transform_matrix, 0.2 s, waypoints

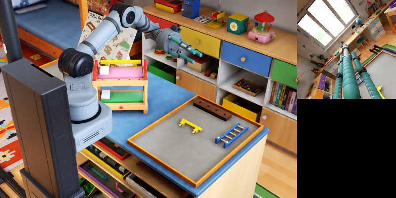R 553 -127 407, -19 -98 -1, -98 19 1, 34. Base. Camera -570 -938 1106, 60 57 -55, 69 -72 1
matrix: 0.010 -0.982 -0.191 0.553 -0.007 0.191 -0.982 -0.127 1.000 0.011 -0.005 0.407; gripper: 0.034
base: 0.000 0.000 0.000

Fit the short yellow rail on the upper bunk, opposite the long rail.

matrix: 0.076 -0.992 -0.102 0.557 -0.051 0.098 -0.994 -0.128 0.996 0.081 -0.043 0.387
